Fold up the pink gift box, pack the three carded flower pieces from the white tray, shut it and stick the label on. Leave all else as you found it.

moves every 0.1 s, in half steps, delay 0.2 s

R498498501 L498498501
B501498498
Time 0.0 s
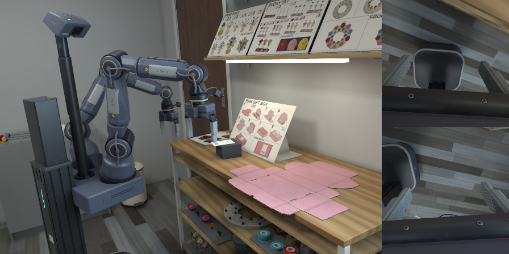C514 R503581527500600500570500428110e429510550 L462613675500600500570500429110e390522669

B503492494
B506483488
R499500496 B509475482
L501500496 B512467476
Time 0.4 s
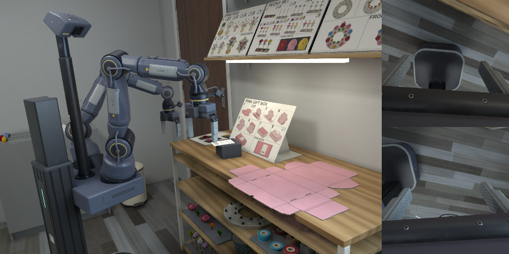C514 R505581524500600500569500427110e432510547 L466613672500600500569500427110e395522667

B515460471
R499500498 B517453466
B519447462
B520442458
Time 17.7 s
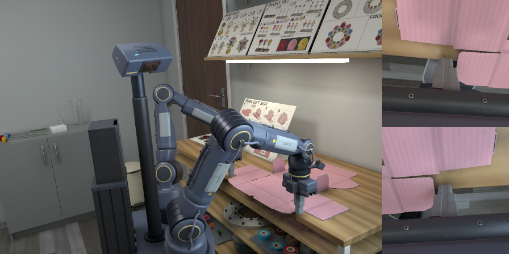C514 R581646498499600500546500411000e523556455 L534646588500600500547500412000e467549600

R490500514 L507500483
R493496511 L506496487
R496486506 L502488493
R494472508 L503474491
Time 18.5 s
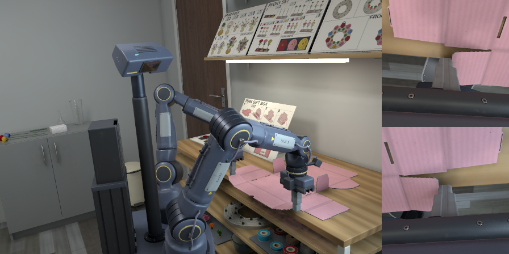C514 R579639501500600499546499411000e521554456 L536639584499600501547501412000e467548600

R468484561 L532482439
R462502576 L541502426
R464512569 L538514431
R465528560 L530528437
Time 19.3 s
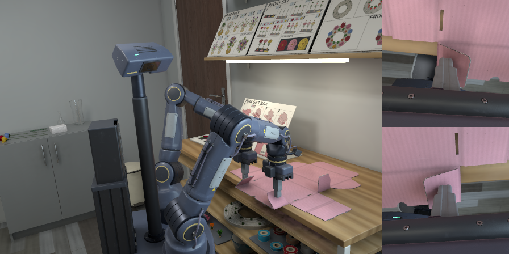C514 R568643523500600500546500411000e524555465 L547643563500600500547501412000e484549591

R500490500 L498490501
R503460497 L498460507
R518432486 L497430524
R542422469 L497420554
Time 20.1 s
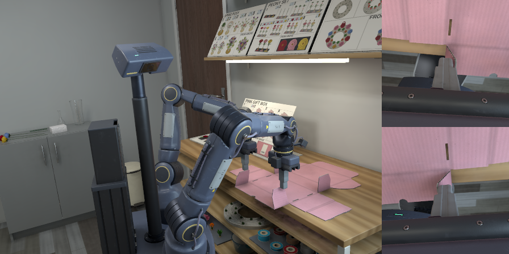C514 R578629516500600500546500411000e525556461 L547629576500600500547500412000e474549597

R594524427 L493524618
R596524426 L491522621
R588522433 L492520610
R572518443 L493518593
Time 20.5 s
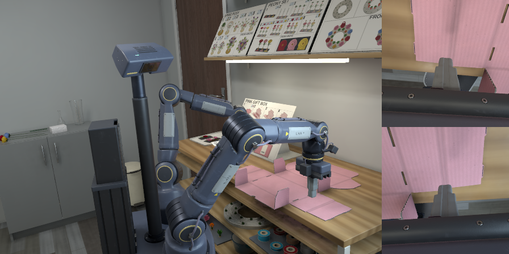C514 R602635498499600500546501411000e535562460 L546635605500600499547500411000e472549601

R547512463 L495512561
R522506482 L499504528
R504500494
L498498501
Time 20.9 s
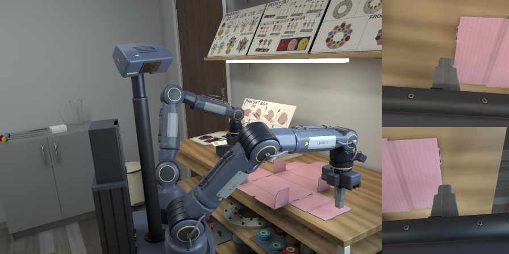C514 R613638489499600500546501411000e541568460 L545638619500600500547500411000e474550602

hold
hold
hold
R497498503
hold
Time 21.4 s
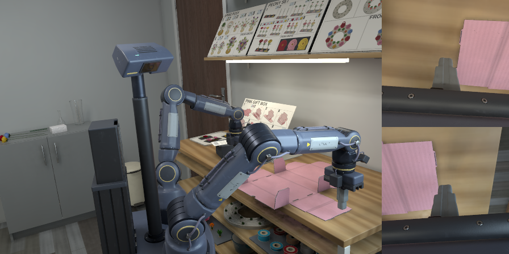C514 R613638489499600500546500411000e541568460 L545637620500600500547500412000e474550602

hold
hold
R506522498 L500522494
R510544499500498500500 L501544489500498500500
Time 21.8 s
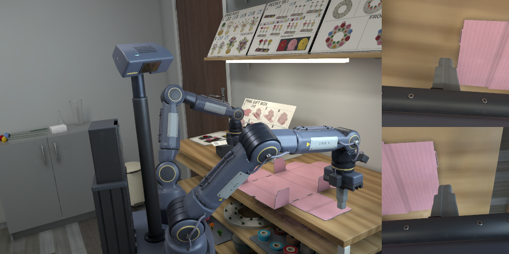C514 R613638490499600500546500411000e541568460 L545637620500600500547500412000e474550602

R508546499 L501546489
R503530501 L501530491
R492514509 L504514486
R489504516 L508504480
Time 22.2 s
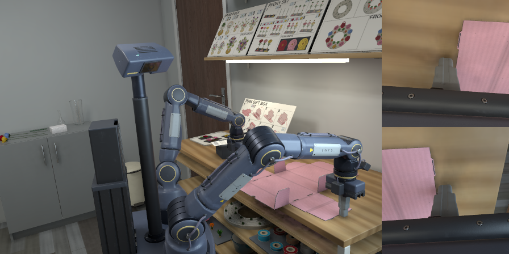C514 R615646490499600500547500412000e544570460 L546646618500600500547500412000e478551602

R489502516 L507500483
R494498508 L504498492
R494486508 L504486492
R493472511 L505470490
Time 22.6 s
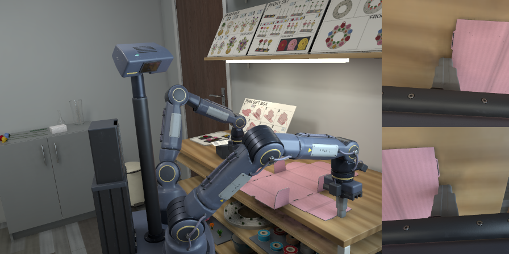C514 R614646491500600499547499412000e544570461 L547646616499600501548501412000e479551602

R490458516 L508458485
R487452523 L510454478
R483454531 L514454472
R483460531 L515458470
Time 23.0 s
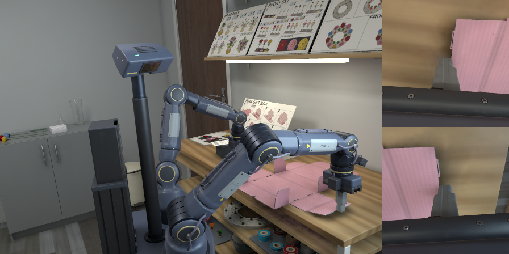C514 R613638493500600499547499412000e542568462 L548638614499600501548502412000e477550601

R494478508 L502478493
R512500479 L486500521
R518520467 L480520534
R515536468 L481536532
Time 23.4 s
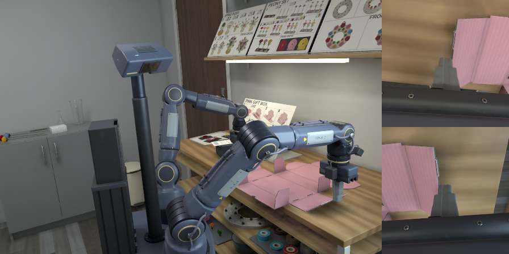C514 R613634493499600499547500412000e541567462 L548634614499600500547501412000e475550601

R508548480e513516483 L487548519
R502548493 L496548506
R498534501 L499536498
R494518506 L500518494
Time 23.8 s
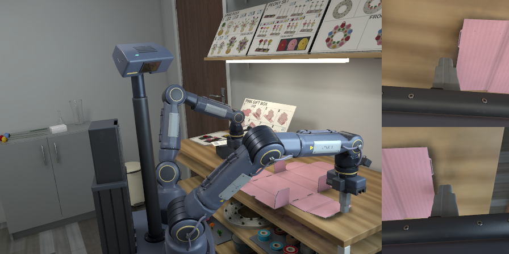C514 R615645489499600500547500412000e544570459 L546645618499600500547500412000e477550602

R489506512 L504506488
R489498516 L509498482
R492492515 L508490485
R494482508 L503484491
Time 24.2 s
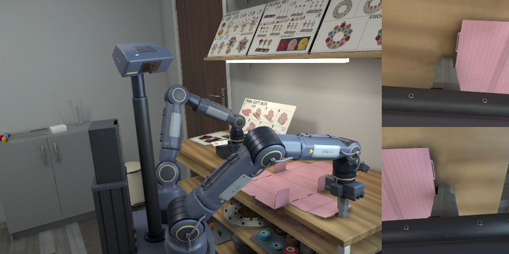C514 R614646491499600500547500412000e544570460 L547646616500600500547500412000e479551602

R493470511 L503470489
R492460513 L506460485
R489450518 L509452482
R487446523 L511446477
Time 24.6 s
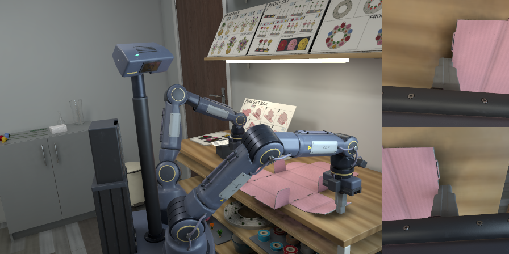C514 R613641493500600499547500412000e543569461 L548641614499600500547501412000e477550601

R483442531 L515442470
R477438539 L520438460
R472438549 L526438451
R468442555 L528442444
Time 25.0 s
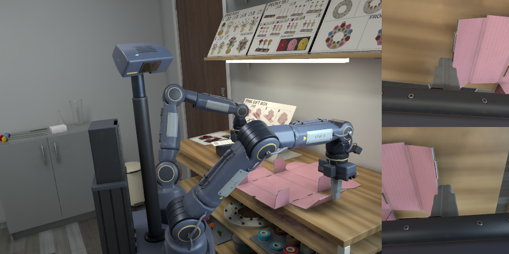C514 R609627500500600500547500412000e540566464 L552627607500600500547501412000e476550600

R465450560 L532452439
R462458565 L534460432
R461470568 L536470429
R461480568 L536480431
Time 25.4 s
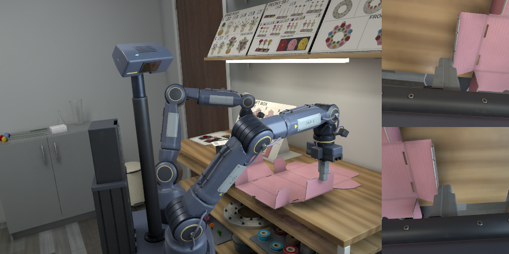C514 R602617513500600500547500412000e537563469 L559617594500600500547500412000e480549598

R462488565 L535490434
R466496557 L531496441
R473504547 L526502451
R480502534 L518502467e522502478
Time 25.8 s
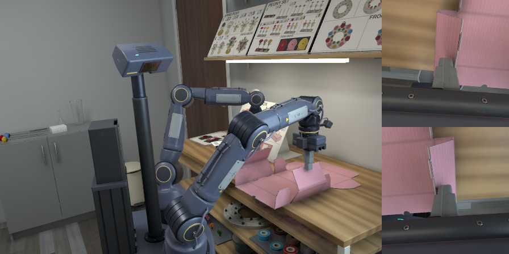C514 R596615525500600500547500412000e536561475 L565615582499600500547501412000e488550593

R496482506 L502484493
R510460478 L487460519
R514446472 L482446527
R510446478 L486446521
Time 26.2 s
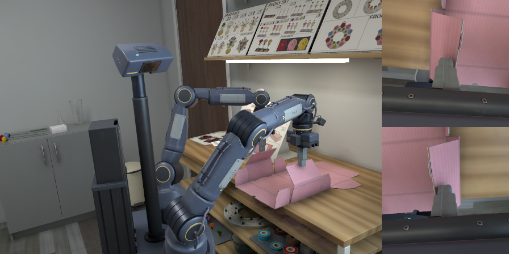C514 R595610526499600500547500412000e536561476 L566610581500600500547500412000e489550591

R504466488 L492466513
L497486503
hold
hold
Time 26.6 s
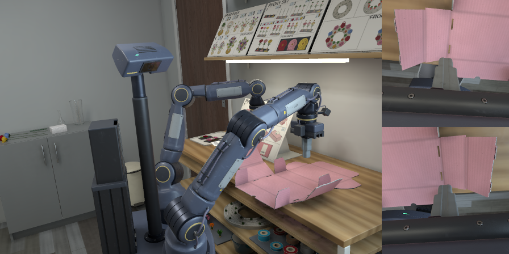C514 R596604524499600500547500412000e536561477 L565604583500600500547500412000e487550592

R472502486500500500540 L517488507499500503540
R449508473501500497500 L539480517498500507500
R439518469508500485500 L561486524495500510500
R438528472516500472500 L575498528493500511500
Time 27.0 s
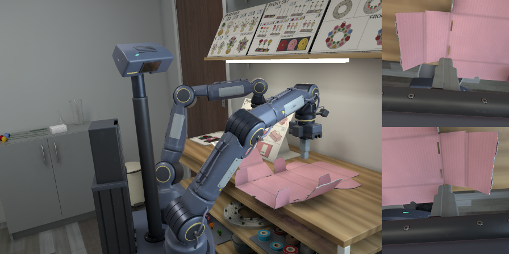C514 R590606521501600501547500412000e531558472 L571602585496600499547501412014e493551591

R439536474521500461500 L571520529495500510500
R441542475524500456500 L559548527
R444546476527500453500 L550566524498500501500
R439550476529500448500 L545576523498500501500
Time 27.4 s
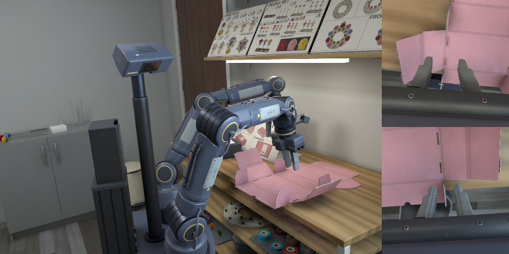C514 R577615516531594516547500412040e507550454 L585608591490599495547501412040e512561589

R437552474529500446500 L540580520
R441546480525500454500 L533576518500500500500
R451536485520498464500 L526558515500500500500
R472520492513498481500 L513530508
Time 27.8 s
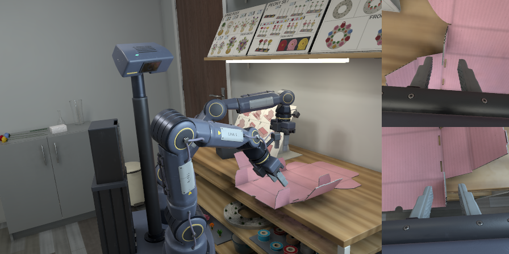C514 R565625511562572532546500411040e479551442 L593625595489599495547500412040e521569591

R487508500 L503510503
hold
hold
R515514508 L495522497
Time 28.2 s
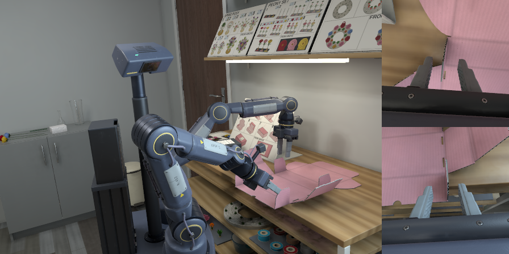C514 R563627510565567535547500412040e473552442 L595627596489599495547500412040e523571591

R533532517 L494546496
R539540521 L492558496
R533536518 L492552496
R518518511 L493528498
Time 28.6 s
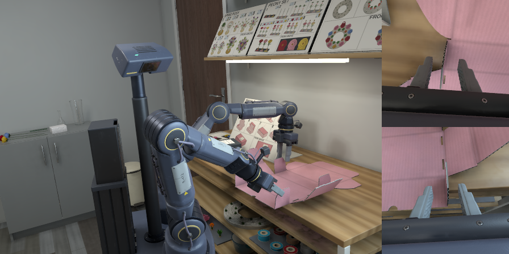C514 R570633514565568535547500412040e485550446 L594637595489599495547501412040e523570592

R505504503499500498500
hold
hold
R500498500500500500460 L499498498500500500460
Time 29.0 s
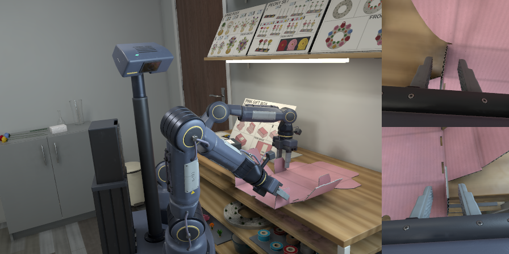C514 R571635514565567535547500412040e491549446 L593639595489599495547500412040e522570592

hold
L498500501
L498500501
hold
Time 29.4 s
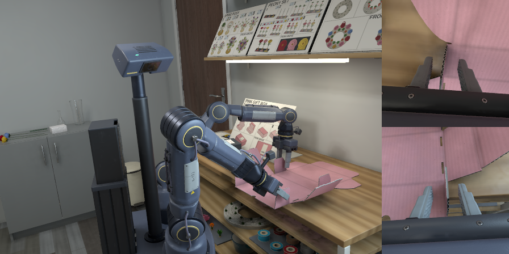C514 R571635514565567535547500412030e491549446 L593640595489599495547501412029e522570592

hold
hold
hold
hold
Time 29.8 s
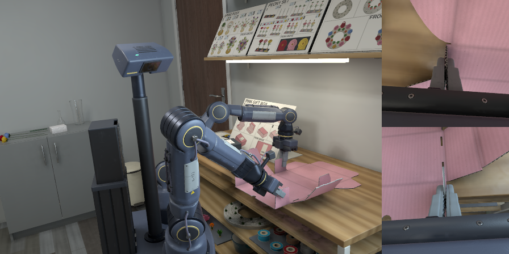C514 R571635514565567535547500412002e491549446 L594640595489599494547500412002e522570592

hold
R502496499496502508505 L496496501504500494505
R507494502490502516500 L494494500506500487500
R508494504487500519500 L494492500508500485500
R508494504488500521500 L495494497508502487500
R508494504487502523500 L495494497508502487500
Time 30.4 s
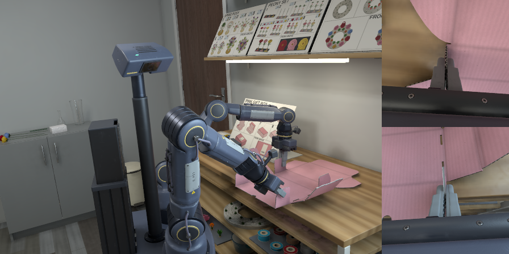C514 R573634515558575532548500412002e494550447 L593639595496600498548500412002e518566591

R515494508480502534500 L492490496513502477500
R521492512473502547500e607520517 L488486496517500467500
R524494515470500556500 L485486492520502464500
R528496516471502558500 L484486490518502465500
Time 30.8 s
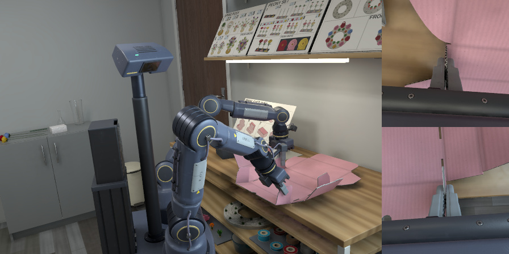C514 R576633517537591519548499412003e507551449 L592637594513599508548500412003e508559590

R529502518470502556500 L484488490518502467500
R529508518471502554500 L484490489518502467500
R534518520479502539500 L482492489522502463500
R539528521489502518500 L477496487521502461500
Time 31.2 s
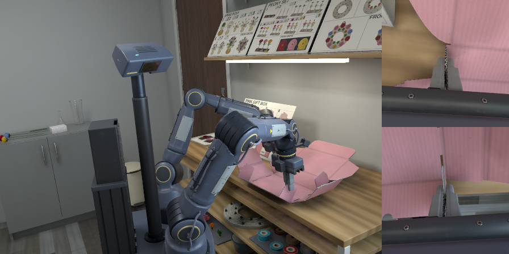C514 R581632520494600497548500412003e536562462 L589634593538590522548501413003e495551587

R536538520496502506500 L475500483517504467500
R531542517 L475506483510504480500
R521540512 L475512481505502490500
R513536506503502495505 L472514478503502497500
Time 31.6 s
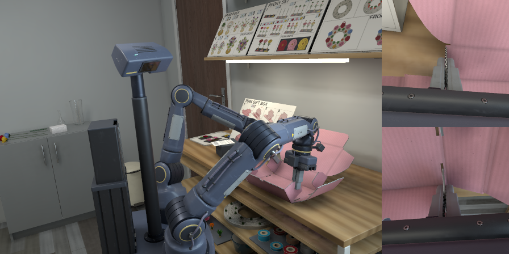C514 R588635524482598490548500412003e546570472 L585632591560573533548500412003e485547581

R508528506 L472518478502502499500
R506522506 L472522478500504500500
R506516506 L470526478
R504514505 L472530480498504507505
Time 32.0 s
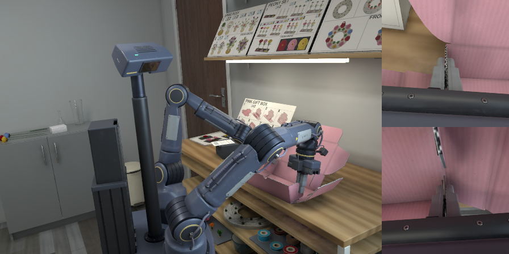C514 R590639524483598491549500413003e548572473 L581632589563569536549500413003e481546579

L475536483
R501510504 L480540485
L485544488
R501508504 L491546492
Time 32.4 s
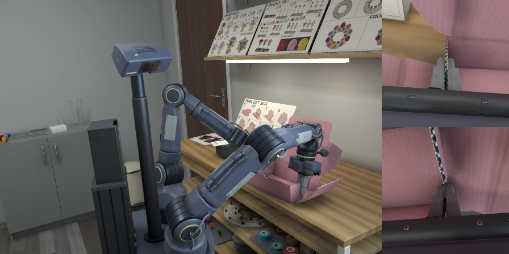C514 R591640525483598491548500412003e548573473 L577635586564568536549500413003e480546578

L496534495497504505500
hold
hold
hold
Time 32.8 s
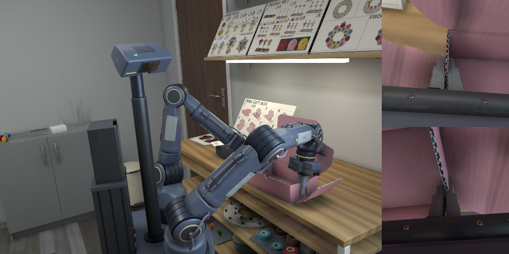C514 R591640525483598491548500412003e548573473 L574639585563570535548500413003e481546576

L504516501
hold
hold
R501504502500500500518
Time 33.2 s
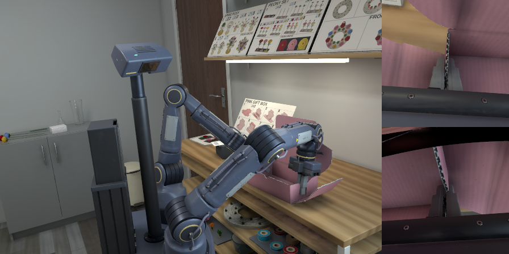C514 R591640525483598491548500412003e548573473 L574640585562571534548500412003e481546577

R498500501
R497498499
hold
hold
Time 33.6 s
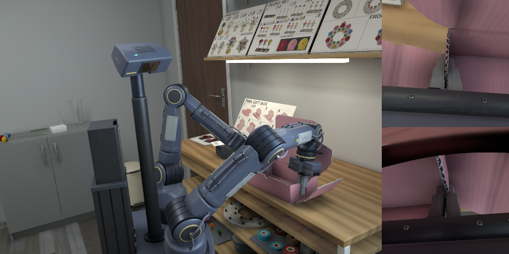C514 R590640525483598491549500413017e548573473 L574640585562571534548500412003e481546577

R501496502500500500500
R500470500
R502440499
R509420489504500501500
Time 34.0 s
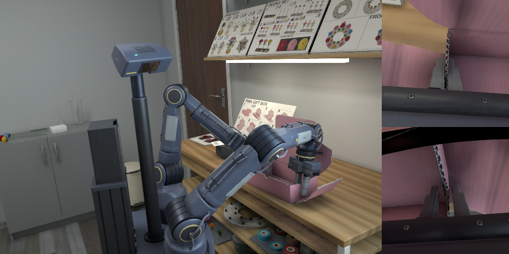C514 R590638525483598491549500413021e548572473 L574640585562571534548500412003e481546577

R519416475507500502500
R536414450514502504500
R549418431521502506500
R560450415532502508500
